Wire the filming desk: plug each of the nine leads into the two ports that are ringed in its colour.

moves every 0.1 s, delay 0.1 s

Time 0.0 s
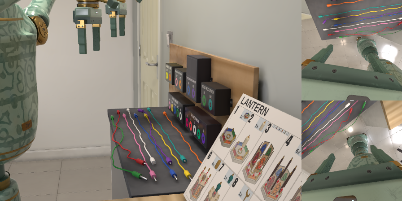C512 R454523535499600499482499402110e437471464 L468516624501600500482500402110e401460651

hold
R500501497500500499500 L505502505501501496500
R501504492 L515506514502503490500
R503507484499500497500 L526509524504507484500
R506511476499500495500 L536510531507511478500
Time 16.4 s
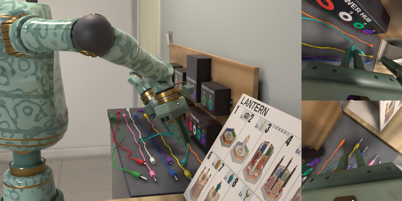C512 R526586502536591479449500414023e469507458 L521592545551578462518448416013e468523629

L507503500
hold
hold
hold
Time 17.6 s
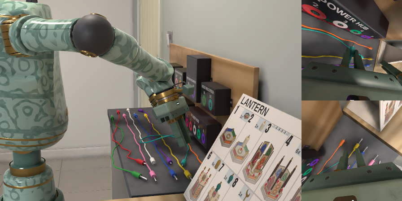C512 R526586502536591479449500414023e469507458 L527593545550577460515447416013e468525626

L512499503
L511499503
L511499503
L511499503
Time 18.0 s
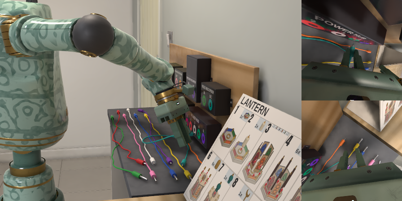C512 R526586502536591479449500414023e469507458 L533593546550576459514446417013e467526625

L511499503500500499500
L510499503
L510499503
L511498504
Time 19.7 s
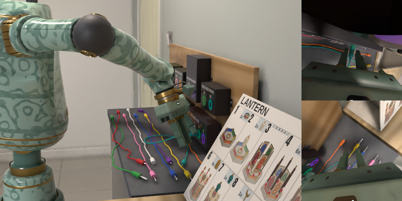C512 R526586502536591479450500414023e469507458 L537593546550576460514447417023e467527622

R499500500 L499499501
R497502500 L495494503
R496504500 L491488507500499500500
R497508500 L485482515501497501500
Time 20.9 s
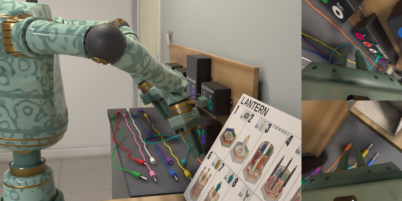C512 R538595504537591479451500413023e475512465 L517588584555583497556461427023e467510646

R513506502500502500500 L474506561507475507500
R506507501 L474506561506475508500
R502505500500501499500 L473505560506475508500
R500503500 L473505560505475508500
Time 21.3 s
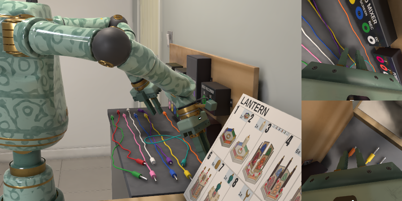C512 R542598505536591479449500414023e478515469 L506590609543588522581473448023e464506656

R499501500500501500500 L473505560504475508500e487499529
L473506560504475509500e485502530
L473506560503476509500
L474506559502476509500
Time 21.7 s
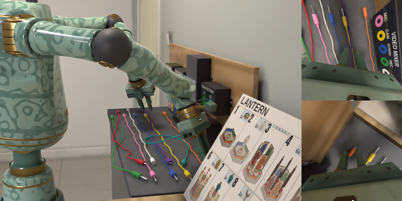C512 R542599505536591478448500414023e478515470 L495593634522590538597485478023e459505668

L474506557501476509500
L478506549500479508500
L482507539500483506500
L488508524501488504500
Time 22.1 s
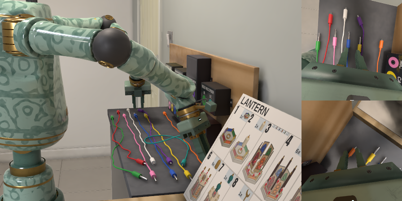C512 R542599505536591478448500414023e478515470 L486595656499591541599497510023e450506681

R500500500 L494508512501492502500
L498506504
L500504501
L500501500500500500500
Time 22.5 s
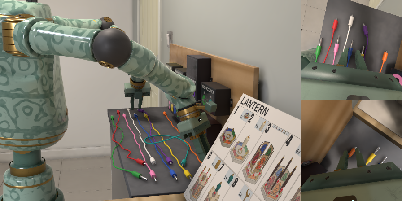C512 R542599505536591478448500414023e478515470 L484599661492591542598500519023e448509683

hold
hold
R500502500500500500522 L500502498
R501505500 L500505496
R501509500 L500508496500501500500
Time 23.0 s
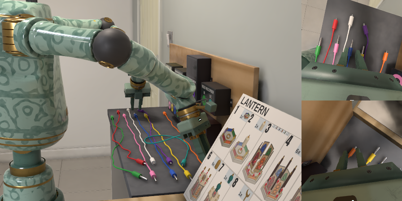C512 R542599505536591478448500414040e478515470 L484599661492591541598500520023e448509683

R501510500 L500510497
R500510500 L500511498
R500509500 L500510499
R500507500 L500508500
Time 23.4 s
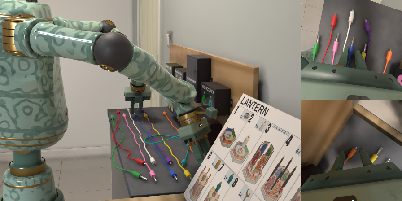C512 R543603505536591478448500415045e479518471 L484603659492591542598500519023e450512681

R500506500 L500506500
R499505500 L500505500
R499504500 L499504500
R500502500 L499502500
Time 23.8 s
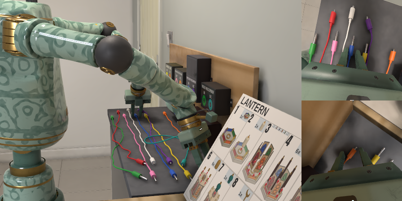C512 R543606505536591478448500414045e479520472 L484606659492591542598500519023e450514681

hold
hold
hold
R499501499 L500501500
hold
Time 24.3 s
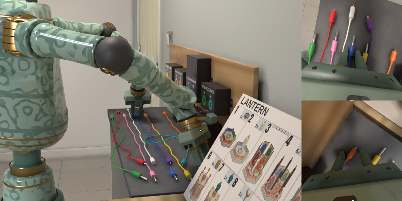C512 R543607505536591478448500414045e479520473 L484607659492591542598500519023e450514681

R499501500 L499501500
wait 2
R500501500500500500460
R500501500500500500460
R500501500500500500460
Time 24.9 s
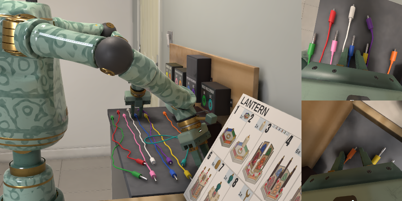C512 R543607505536591478448500415044e479520473 L484607659492591542598500519023e450515681

R499501500500500500490
R499501500500500500490
R499501500500500500490
hold
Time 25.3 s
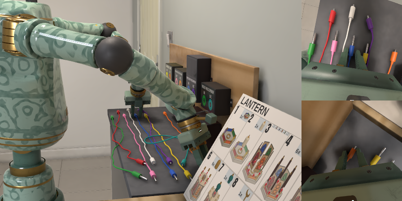C512 R543607505537590478448500415029e479520473 L484607659492591542598500519022e450515681

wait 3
R499498500
R499494500
R497488499500501500500
R492485499500503500500
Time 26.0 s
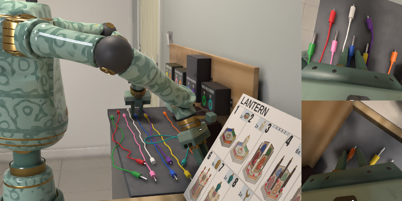C512 R543606505536590478448500415029e479520472 L484607659492591542598500519023e450514681

R483489497500506500500
R477496496500509500500
R479504496500508500500
R486510498500506500500
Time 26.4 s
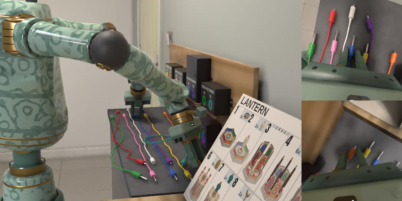C512 R536602504535590475440501420029e477517469 L484607659492591542598500519023e450515681

R493511499
R498508500
R497508500500500501500
R500503500500500500512
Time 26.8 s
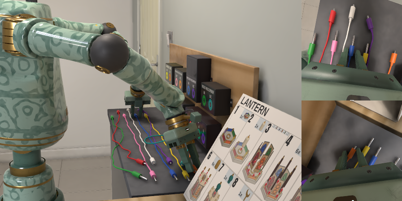C512 R533606503533590473437500422029e477518469 L484607659492591542598500519023e450514681

R500500500
hold
hold
R500498500
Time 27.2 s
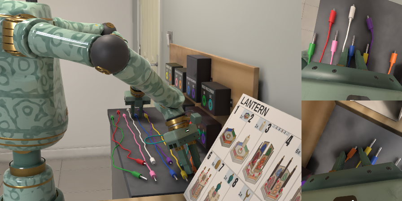C512 R533607503533590473437500422041e477519469 L484607659492591542598500519023e450514681

R500492500
R500485500500501500500
R500483501500507500500
R500486501501514499500
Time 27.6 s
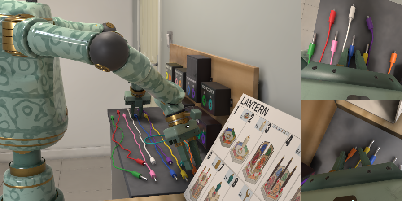C512 R533603503533590473436500423041e477517468 L484607659492591542598500519023e450515681

R500490500501520499500
R499494500501525499500
R499497501501527498500
R499498500501526498500
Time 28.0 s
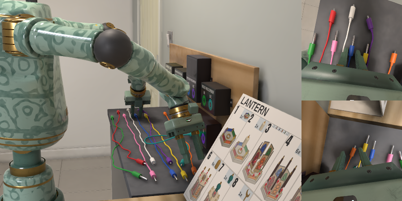C512 R533599503524590465416502447041e479516471 L484607659492591542598500519023e450514681

R499498500501522498500
R499499500500518499482
R500499500500513499500
R500500501500508499500
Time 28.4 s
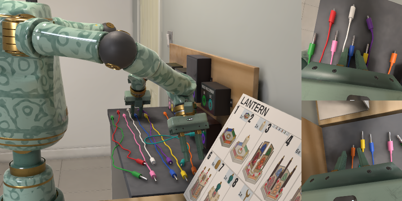C512 R533599503515590460403505474023e481517476 L484607659492591542598500519023e450514681

R499500500500505499500
hold
hold
R500502500500501500500
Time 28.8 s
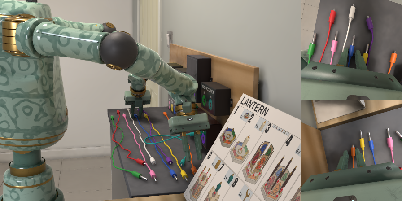C512 R533599503513590459402506481023e482518477 L484607659492591542598500519023e450514681

R500505501500502500500
R499509501500502501500
R499511501500502501500
R499512500
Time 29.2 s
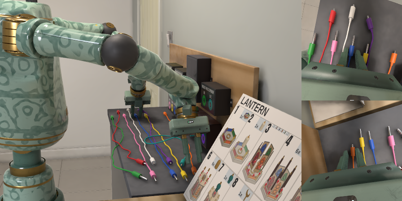C512 R532602504511590459402505483023e482519478 L484607659492591542598500519023e450514681

R500510500
R500508500
R500507500
R500505500
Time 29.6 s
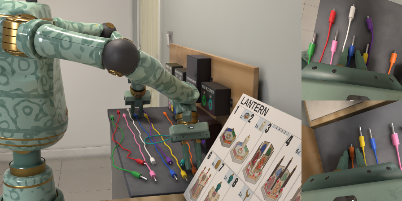C512 R533606504511590458401505484023e483522480 L484607659492591542598500519023e450514681

R500503500
hold
hold
R499501500500500500477 L500501500500500500477
hold
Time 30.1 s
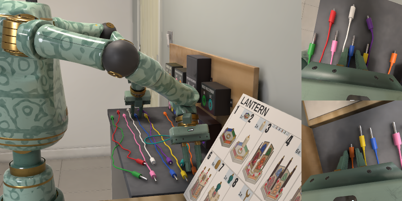C512 R533607504511590459401505484023e483523480 L484607659492591542598500519023e450514681

hold
hold
R500497500 L500497500
R498490501501499499500 L500490499500501500500
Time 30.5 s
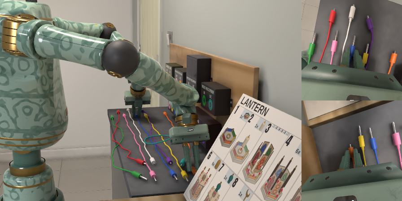C512 R532607504511590458401505484013e483523480 L484607659492591542598500519013e450515681

R490482503501495500500 L501482498500505500500
R478478507500489500500 L503477495500511500500
R465477512499484501500 L505474492500517500500
R456476515499479501500 L506472489500522501500
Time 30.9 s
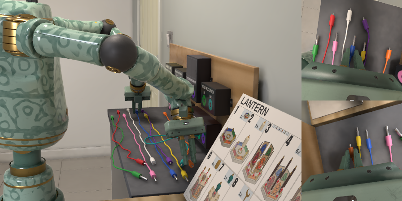C512 R528601505515591460403506476013e481518475 L485601658496591542599500511013e450510681

R452475518500476501500 L507472488500524501500
R451476521500475502500 L508473487500525500500
R457480525499475502500 L508476487499525500500
R466484529499475501500 L509479487499525500500
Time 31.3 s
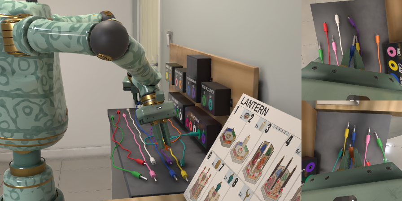C512 R509591512527590467416505446013e477510468 L488589653510591541597500477013e449500681

R476489535499475501500 L511485485500524500500
R486494541499474501500 L512490483500524500500
R495499547499474501500 L512497480500525500500
R504503552500474501500 L514504479500525500500
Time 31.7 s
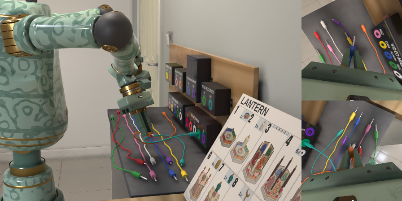C512 R498586526536590477442503419013e480506474 L492583647524591535583500444013e448495681

R511506556500474501500 L515509477500525500500
R515508556500475501500 L516510477499525500500
R519508555500475500500 L515510476499525500500
R522507553500474500500 L515510476499525500500
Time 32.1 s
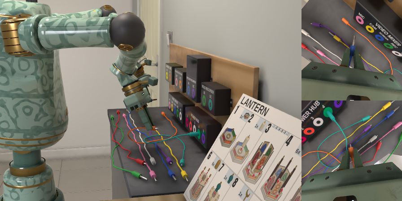C512 R502588549541591490475501403013e487507490 L499586637534591524557500418013e451496678

R527506544500476499500 L515511478500523500500
R532505530500480499500 L514510482500519499500
R529506516501485500500 L512509488499514499500
R522507507501491500500 L511508495499509500500
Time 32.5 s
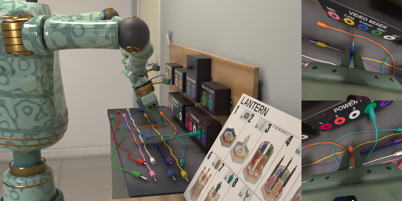C512 R513591567542591503509499400013e489509501 L505590629540591512527500404013e454499674

R513506503500495499500 L508506499500505500500
R506503501 L504504500
R502501500
L500500500500500500500
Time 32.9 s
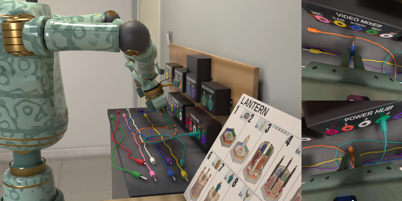C512 R519594570542590507518500402013e489511501 L509593627541591508518500402013e455501673

R500500499
hold
hold
hold
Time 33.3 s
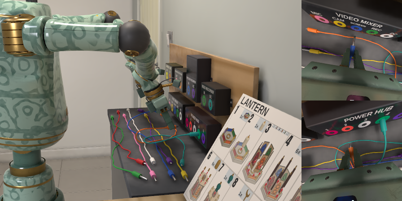C512 R519594570542590507518500402013e489511501 L509593627541591508518500402013e455501673

R503498499500500501500 L502499501
R507497499 L505499502
R511497500 L509499502
R513498501 L512499502
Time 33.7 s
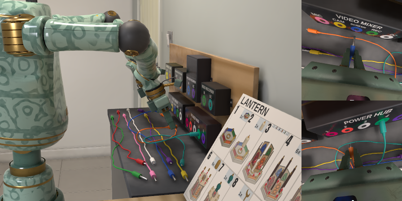C512 R521593570541591508518500402013e489511501 L510593628541591508518500402013e455502673

R513499502 L512499502
R512500502 L512499502
R511500502 L511500502500501499500
R511499502 L511499502
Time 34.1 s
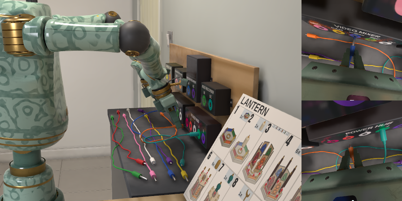C512 R526593570541591507518500402013e489512502 L515593628541591508518500402013e456502672

R511499502 L511499502500500499500
R511499501501500499500 L512499502
R512499501 L513499503500500498500
R512499501500500499500 L514499503
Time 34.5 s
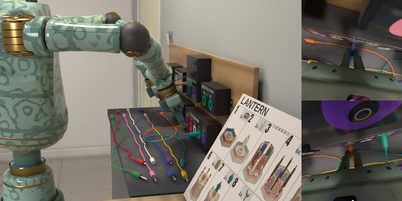C512 R531593571541591508518500402013e490512504 L519593629541591507518500402013e457503671

R515498501500500497500 L515499503
R515498500 L514498503501499497500
R512498500 L511498503
hold
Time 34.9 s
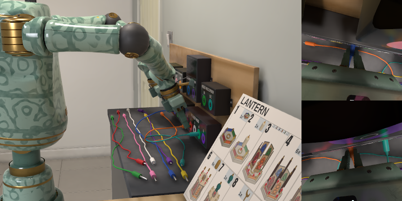C512 R533594572540591508519500402013e490513505 L522593630542591507518500402013e458504670

L511498503
hold
R511498499
R506499500500501497500 L506499502500500498500
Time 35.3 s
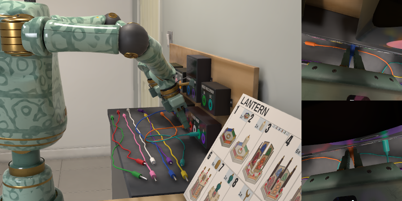C512 R533594572540591508519500402013e490513505 L522593630542591507518500402013e458504670

R500499500500501499500 L500499500500500500500
R499499500 L499499500
R499499499
hold
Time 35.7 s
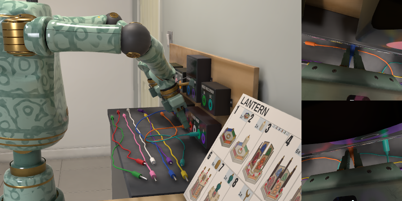C512 R533594572541591508518500402013e490513505 L522593630541591507518500402013e458503670

hold
hold
R499499500500500500510 L499499500500500500510
hold
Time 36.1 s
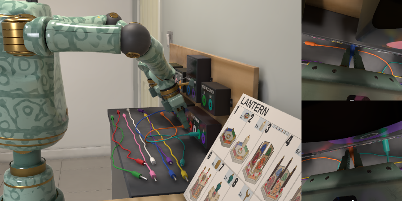C512 R533594572541591508518500402017e490513505 L522593630542591507518500402013e457504670

hold
hold
R498497499 L499499500
R495491499 L497495499
